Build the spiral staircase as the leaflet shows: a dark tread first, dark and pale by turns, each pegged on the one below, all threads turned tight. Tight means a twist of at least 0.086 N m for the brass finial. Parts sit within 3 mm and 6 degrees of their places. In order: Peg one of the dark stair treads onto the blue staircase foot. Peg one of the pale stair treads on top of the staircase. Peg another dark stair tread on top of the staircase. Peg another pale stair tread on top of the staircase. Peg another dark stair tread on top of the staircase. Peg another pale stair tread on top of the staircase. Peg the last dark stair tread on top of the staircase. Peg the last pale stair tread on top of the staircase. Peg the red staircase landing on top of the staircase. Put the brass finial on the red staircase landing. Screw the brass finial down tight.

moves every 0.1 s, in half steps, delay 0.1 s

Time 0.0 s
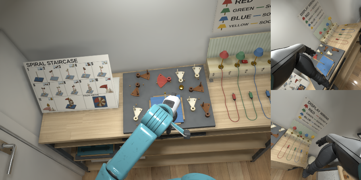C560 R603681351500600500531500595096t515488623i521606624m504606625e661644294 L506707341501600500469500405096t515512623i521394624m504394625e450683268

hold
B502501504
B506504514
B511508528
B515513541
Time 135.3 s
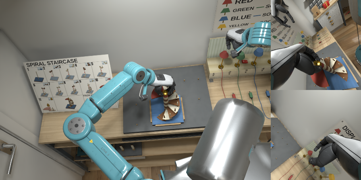C560 R567703404500600500476500597016t515525624i515569625m507544574e643664357 L500737382500600500401500486015t515468624i524438625m506438626e431690328

L502500498500610500500e575520565
L502500498498612500500
L502500498498602502500
L502500498500564502500
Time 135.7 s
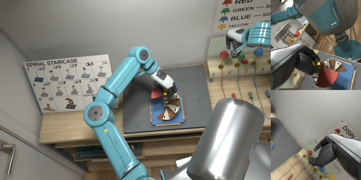C560 R567703404500600500476500597016t515525624i515569625m507544574e643664357 L500736382501600499420501561016t515469624i524438625m506438626e447694340

hold
hold
hold
hold
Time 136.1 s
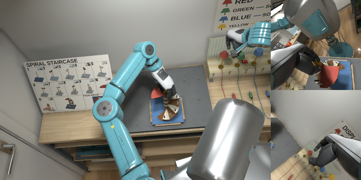C560 R567703404500600500476500597016t515525624i515569625m507544574e643664357 L500736382500600500427501568016t516469624i524438625m506438625e450694342

L498502502500498502500t500492498i499503499m500504498
L498502502500490500500t500498500i500501500m500501500
L498500500500450500500t500501500i500499500m500499500e453494474
L498500500502410502500t500501500i500498500m500498500
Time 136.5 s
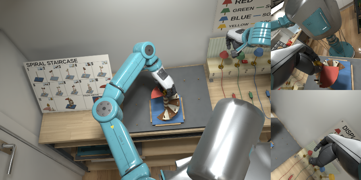C560 R567704404500600500476500597016t515525624i515569625m507544574e643664357 L500737382500600500417500556017t515470625i524438625m506438626e446693339

L498500498502390502500t500502500i500498500m500498500e409484436
L500500500500386500500i500498500m500498500
L500498500502392498500
L500498500502400498500e456452448
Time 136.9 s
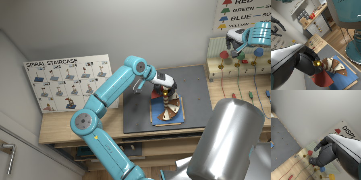C560 R567703404500600500476500597016t515525624i515569625m507544574e643664357 L500737382498600499402498479022t515472625i524435625m506435626e430689327

L500498498502408498500i500501500
L502498498502416498500e491438472
L502498500502422498500
L502498500500422498500e518446497
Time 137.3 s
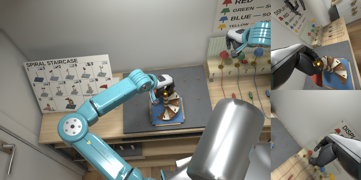C560 R567703404500600500476500597016t515525624i515569625m507544574e643664357 L500737382499600500434499425022t515472625i524436625m506435626e427677321

L502500500500420498500m500499500
L500500500500420500500i500499500e533466519
L500500500500410500500
L500500502500394500500e570470547
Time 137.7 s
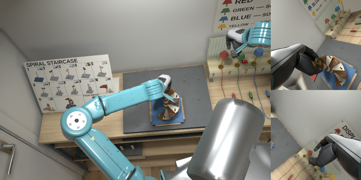C560 R567703404500600500476500597016t515525624i515569625m507544574e643664357 L500737382500600499489499401022t515472625i524435625m506434626e435669324

L502498502500386500500
L502498502500386502500e596478554
L500500500500386502500
L500500500500388502500
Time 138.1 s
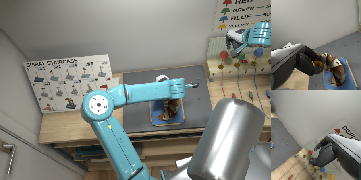C560 R567703404500600500476500597016t515525624i515569625m507544574e643664357 L500736382500600500567500426023t515472625i524435625m506434626e453665335

L502500498500422502500e561504527
Lt500500499
L500500498498492500500i500499500
L500502500
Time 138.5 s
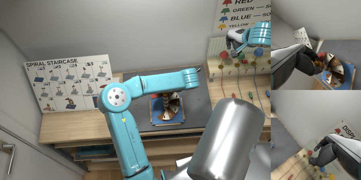C560 R567703404500600500476500597016t515525624i515569625m507544574e643664357 L500736382500600500588500453023t515472624i524435625m506434626e461666339

L502502500500500500500
hold
L500500500i500501500m500503499
L500500500500502500500t500496500i500504500m500506499
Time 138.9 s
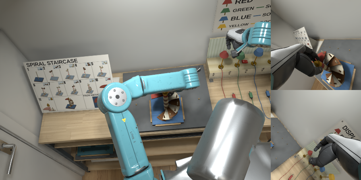C560 R567703404500600500476500597016t515525624i515569625m507544574e643664357 L500737382500600500588500453023t515472624i524434625m506434626e461666339

L500500502498504500500
L500500500498508500500i500504500m500505500
L500500500500516500500t500501500i499500500m501500500
L500500500500550500500t500496499i499501499m500502499
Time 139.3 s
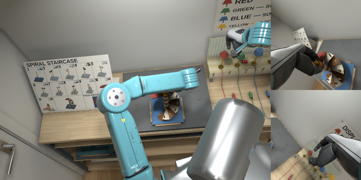C560 R567703404500600500476500597016t515525624i515569625m507544574e643664357 L500737382499600499586500449018t515470624i524437625m506438626e461666339

L500500500500586498500t501492498i499503499m500503498e431494467
L500500500500606498500t501490498m500505498
L500500500500612500500i500505499e408512450
L502500500500612500500m500505498
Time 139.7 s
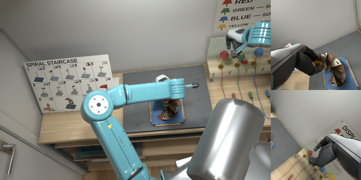C560 R567703404500600500476500597016t515525624i515569625m507544574e643664357 L500737382499600499529500404016t516469624i524437625m506438625e443666330

L502500500500610498500e422524447
L500502498500600498500
L500502498500588498500e461514468
L502502500500580500500
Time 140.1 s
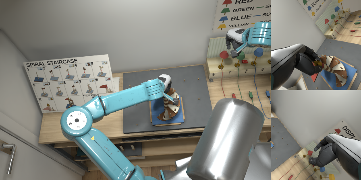C560 R567703404500600500476500597016t515525624i515569625m507544574e643664357 L500737382499600500457499410016t515469624i524438625m506438625e431670321

L502500502500576500500
Re500500500 L502500502500574500500e482564507
L502500500500576500500e487590519
L498502500500588500500e503598530
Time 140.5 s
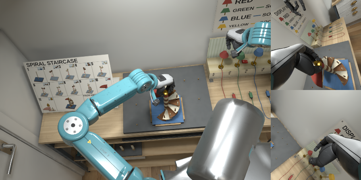C560 R567703404500600500476500597016t515525624i515569625m507544574e643664357 L500736382499600500416499446016t515469624i524438625m506438625e427683322

L498502500500600500500
L500502500500608500500
L502502500500610500500
L502502500500612500500
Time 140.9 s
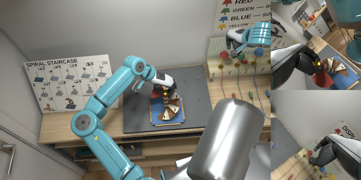C560 R567703404500600500476500597016t515525624i515569625m507544574e643664357 L500737383500600500402500520016t516469624i524438625m506439625e437695333

L502502500500610502500e595496560
L502502500500576502500
L502500500500532502500
Lt499491497
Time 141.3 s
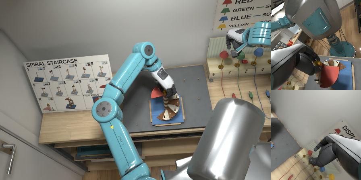C560 R567703404500600500476500597016t515525624i515569625m507544574e643664357 L501737382502600500427501568016t516469624i524438625m506439625e450695342

hold
hold
L498500498500498502500t500492498i499503499m500503499
L498500498500490502500t500497500i500501500m500501500
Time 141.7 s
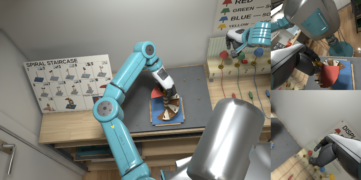C560 R567703404500600500476500597016t515525624i515569625m507544574e643664357 L501737382501600500427501568016t515469624i524438625m506439625e450694342

L498500500500450502500t501500500i500499500m500499500
L498502500502410502500t501501500m500499500e420496451
L498502498502390500500t501502500i500498500m500498500
L498500498500386498500e419480435
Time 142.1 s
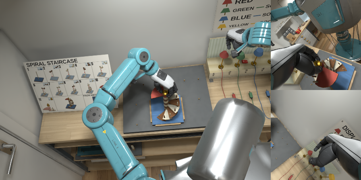C560 R567703404500600500476500597016t515525624i515569625m507544574e643664357 L500737382499600501405499530019t516471624i524437625m506437625e441694337

L500498500500392498500t500501500i500499500
L500498500500400498500t500499500m500500499e458448450
L500498500502408498500t500499500
L500498498502414498500
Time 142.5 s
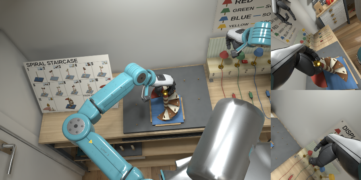C560 R567703404500600500476500597016t515525624i515569625m507544574e643664357 L500737382499600499411499454021t516472624i524436625m506436625e428687324

L502500500500418498500
L502500500500418500500e516448499
L500500500500418500500m500501500
L500498500500416500500e533466521
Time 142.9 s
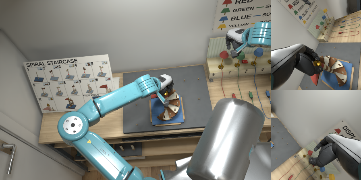C560 R567704404500600500476500597016t515525624i515569625m507544574e643664357 L500737382499600499460499408021t516471624i524436625m506435625e429675322

L500500500500404500500
L500500500502392500500e570470549
L502498502502386500500m500501500
L502498502500386502500e594482556
